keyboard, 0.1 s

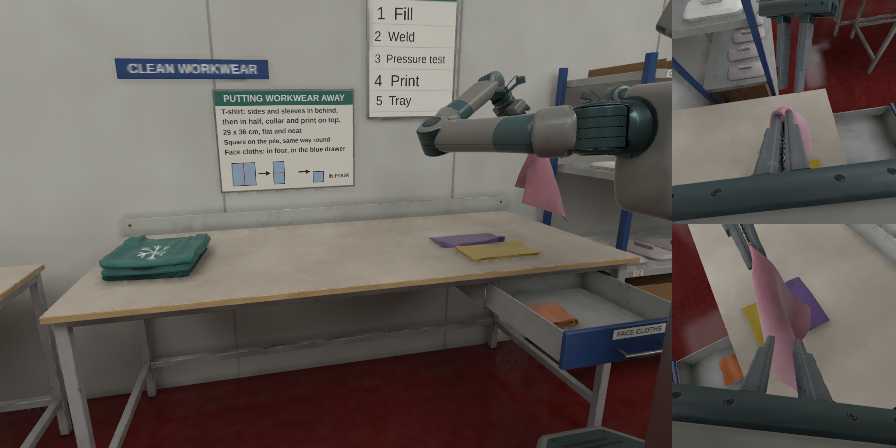R 817 130 1503, -65 76 7, 35 22 91, 27. L 705 71 1499, 69 71 15, 21 0 -98, 3. Base. Camera 1285, 0 24 97, 100 2 0

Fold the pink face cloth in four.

R> d2 r1 j1 z7
